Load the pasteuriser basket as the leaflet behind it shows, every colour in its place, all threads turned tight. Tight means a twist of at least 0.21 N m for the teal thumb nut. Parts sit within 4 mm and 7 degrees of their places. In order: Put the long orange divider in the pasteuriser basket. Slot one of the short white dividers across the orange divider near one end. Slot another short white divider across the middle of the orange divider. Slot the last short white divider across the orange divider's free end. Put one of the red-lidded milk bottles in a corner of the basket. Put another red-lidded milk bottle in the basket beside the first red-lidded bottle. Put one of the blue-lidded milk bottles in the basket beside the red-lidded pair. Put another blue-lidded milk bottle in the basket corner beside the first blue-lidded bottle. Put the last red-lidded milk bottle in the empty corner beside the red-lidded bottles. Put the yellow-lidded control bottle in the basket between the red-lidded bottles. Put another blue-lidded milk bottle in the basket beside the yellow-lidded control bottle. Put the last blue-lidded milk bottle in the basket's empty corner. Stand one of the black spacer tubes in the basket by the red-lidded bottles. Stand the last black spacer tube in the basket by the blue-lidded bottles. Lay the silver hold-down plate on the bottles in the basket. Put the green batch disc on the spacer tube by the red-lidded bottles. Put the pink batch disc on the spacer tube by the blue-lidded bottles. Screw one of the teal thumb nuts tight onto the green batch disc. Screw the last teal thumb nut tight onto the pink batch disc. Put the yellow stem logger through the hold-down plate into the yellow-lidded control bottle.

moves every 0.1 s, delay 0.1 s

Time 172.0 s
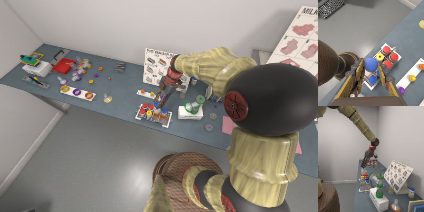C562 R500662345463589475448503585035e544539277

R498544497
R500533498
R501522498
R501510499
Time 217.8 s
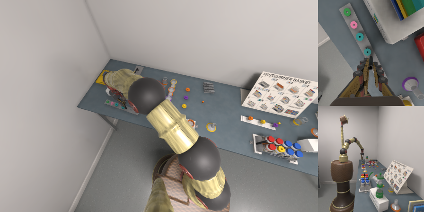C562 R434698366500600500570500571011e495572299

hold
hold
R501485498
R501471498
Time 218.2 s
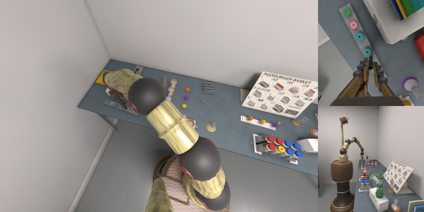C562 R434698366500600500570500571011e495572299

R501453499500500500500
R503446498
R509442496
R518446493
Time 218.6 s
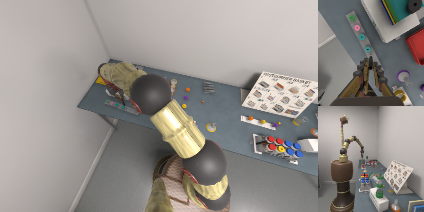C562 R434679365500600501570500571010e499564295

R534458489500501500500
R547471486499502500500
R555483483499502499500
R556491483500502499500
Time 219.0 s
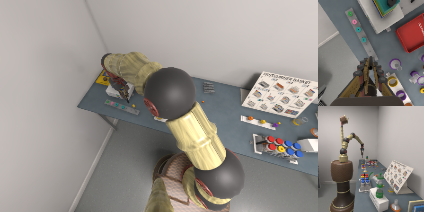C562 R452664361499600500572500570010e513549286

R556496483500502499500
R557499482
R557499482499502499500
R558499482
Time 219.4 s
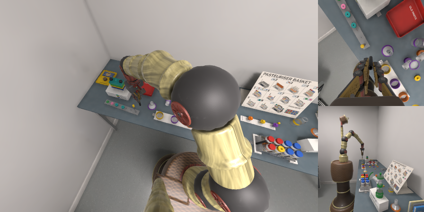C562 R471663355499600501573500568010e523543280

R558499483500502499500
R558499482500502499500
R557499482500502499500
R557499483500502499500
